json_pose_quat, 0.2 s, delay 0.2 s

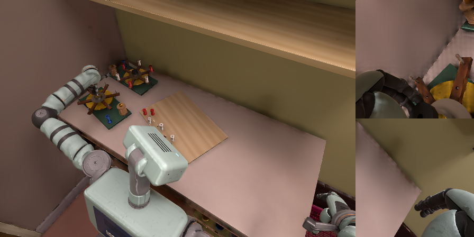R 324 -456 332, 0 0 -100, 100 0 0, 81, tips 13 -10 103, 18 89 104, 3 90 105. L 462 649 117, 0 -1 -100, -16 -99 1, 31, tips 13 -17 105, 20 -61 106, 5 -60 105. Base. Camera 25 -220 919, 51 35 -79, 53 -84 -3
{"right": {"position": [0.324, -0.456, 0.332], "rotation": [0.002, -0.707, -0.707, 0.000], "gripper": 0.081, "thumb": [0.013, -0.010, 0.103], "index": [0.018, 0.089, 0.104], "middle": [0.003, 0.090, 0.105]}, "left": {"position": [0.462, 0.649, 0.117], "rotation": [0.004, 0.997, -0.080, 0.000], "gripper": 0.031, "thumb": [0.013, -0.017, 0.105], "index": [0.020, -0.061, 0.106], "middle": [0.005, -0.060, 0.105]}, "base": [0.000, 0.000, 0.000]}

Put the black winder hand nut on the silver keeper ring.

{"right": {"rotation": [0.003, -0.707, -0.707, -0.001]}, "left": {"position": [0.463, 0.648, 0.117], "rotation": [0.000, 0.997, -0.080, 0.000], "gripper": 0.016, "thumb": [0.013, -0.030, 0.102], "index": [0.019, -0.054, 0.104], "middle": [0.005, -0.054, 0.103]}}
